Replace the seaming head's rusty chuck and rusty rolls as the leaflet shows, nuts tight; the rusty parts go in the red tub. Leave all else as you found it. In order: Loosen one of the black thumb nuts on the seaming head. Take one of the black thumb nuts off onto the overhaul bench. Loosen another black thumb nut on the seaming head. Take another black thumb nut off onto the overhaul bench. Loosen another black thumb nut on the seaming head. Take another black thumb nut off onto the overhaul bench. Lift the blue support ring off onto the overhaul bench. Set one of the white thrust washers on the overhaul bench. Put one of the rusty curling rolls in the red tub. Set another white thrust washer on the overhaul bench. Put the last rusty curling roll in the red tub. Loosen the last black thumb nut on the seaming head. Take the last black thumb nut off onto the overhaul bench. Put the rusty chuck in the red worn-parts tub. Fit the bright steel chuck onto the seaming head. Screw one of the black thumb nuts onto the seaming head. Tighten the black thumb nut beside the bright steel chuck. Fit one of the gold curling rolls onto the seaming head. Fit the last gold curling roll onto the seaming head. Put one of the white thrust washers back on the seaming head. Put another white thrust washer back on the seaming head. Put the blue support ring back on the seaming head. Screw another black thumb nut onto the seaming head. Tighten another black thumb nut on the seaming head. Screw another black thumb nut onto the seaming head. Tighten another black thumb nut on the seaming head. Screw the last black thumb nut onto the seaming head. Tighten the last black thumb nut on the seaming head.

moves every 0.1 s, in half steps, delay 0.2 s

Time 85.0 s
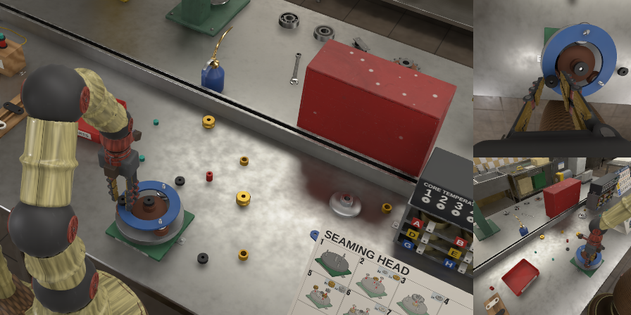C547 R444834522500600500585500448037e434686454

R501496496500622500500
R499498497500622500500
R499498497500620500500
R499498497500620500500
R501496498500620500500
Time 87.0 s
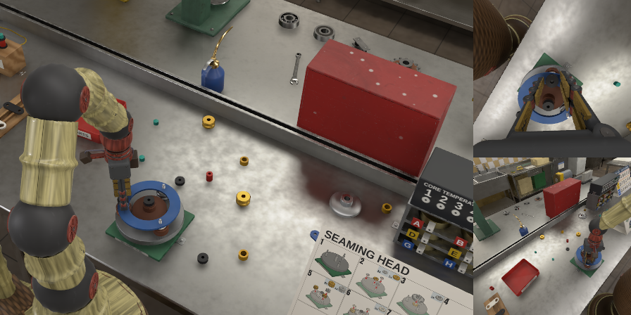C547 R444834522500600500502500600037e434686454

hold
hold
hold
R499498497500498500482
hold
hold
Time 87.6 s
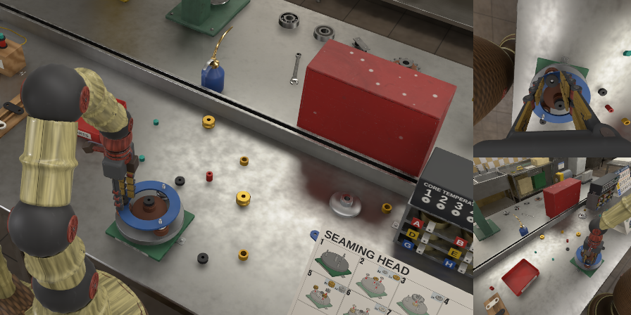C547 R444834522500600500524500597038e434686454

hold
hold
hold
R501496498
hold
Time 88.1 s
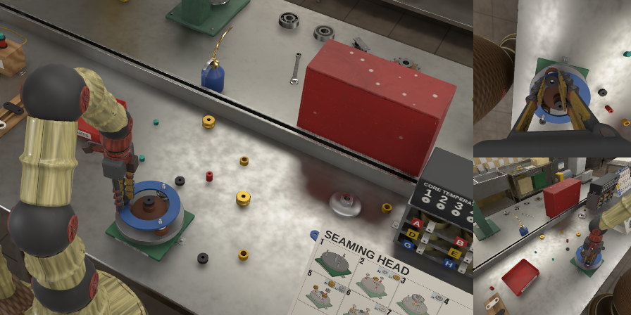C547 R444834521500600500524500597028e434686455

hold
hold
R501496498502476501500
R501496498502432501500
R501496498503394499500
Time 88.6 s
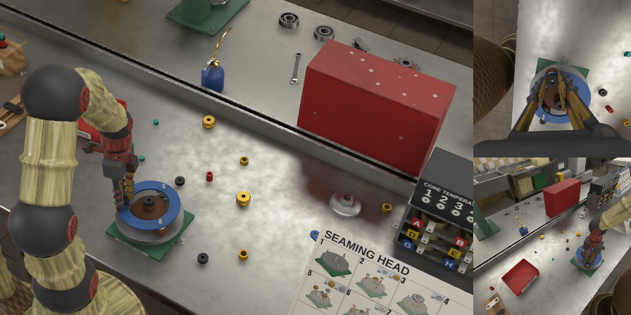C547 R444834521500600500519500598027e434686455

R501496498503380499500
R501496498502380501500
R501496498502380501500
R499496497502378501500
R499496497502378501500
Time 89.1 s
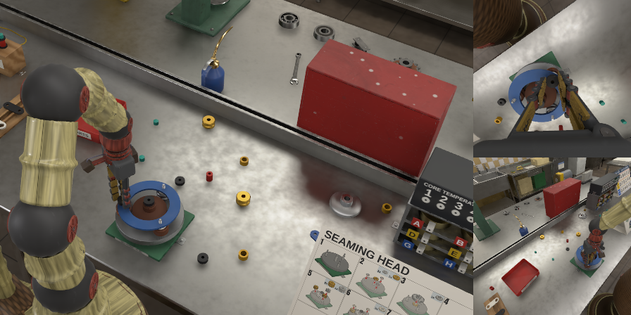C547 R444834522500600500430500571027e434686454

R499496497502380501500
R499496497502380501500
R500496496500378500500
R500496496500378500500
R500496496500378500500
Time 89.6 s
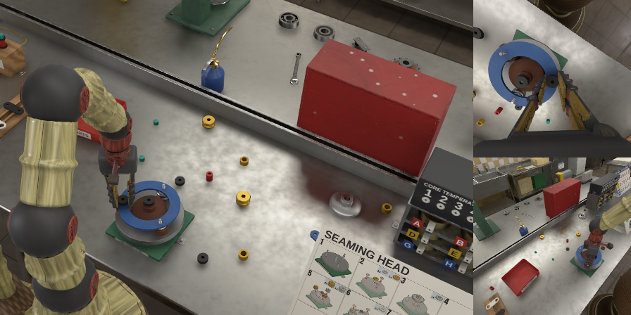C547 R444834522500600500401500485027e434686454

R500496496500380500500
R501496496500378500500
R501496496500378500500
R501496496500378500500
R501496496500380500500
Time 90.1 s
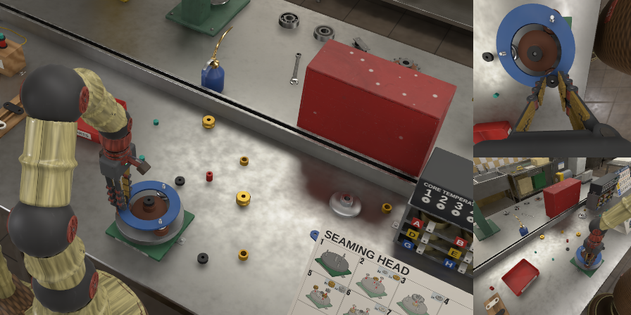C547 R443834522500600500474500403027e434686454

R501496496500380500500
R501498496500378500500
R501498496500378500500
R503498497501378498500
R503498497502404501500
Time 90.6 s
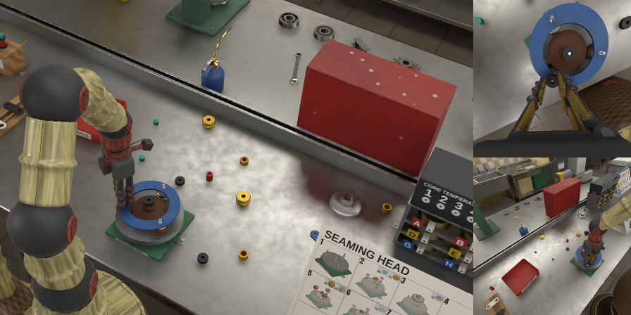C547 R443834522500600500570500429027e434686454

R503498497502448501500
hold
hold
hold
R503498497501500498510
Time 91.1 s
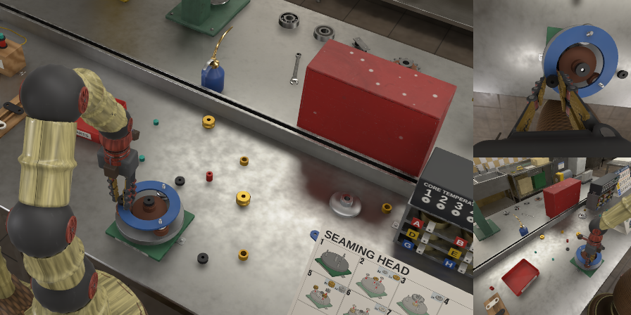C547 R443834522500600500594500466027e434686454

hold
hold
hold
hold
hold
R496496499500526500500
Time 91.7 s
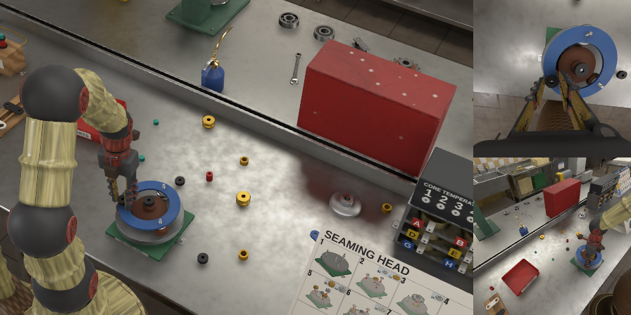C547 R444834521500600500594500466038e434686454

R499496497500570500500
R501496498500606500500
R501496496500620500500
R501496498500620500500
R499498497500620500500
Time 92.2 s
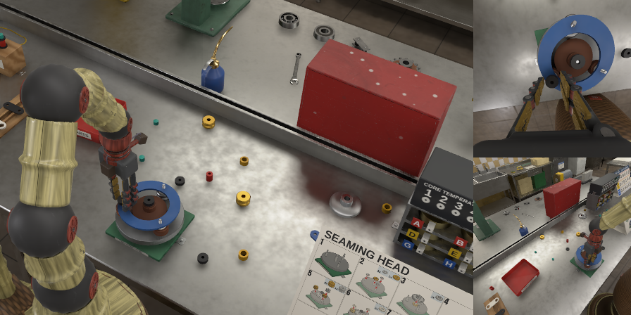C547 R444834522500600500573500432037e434686454

R499498497500622500500
R499498497500622500500
R501496496500620500500
R501496496500620500500
R501496496500622500500
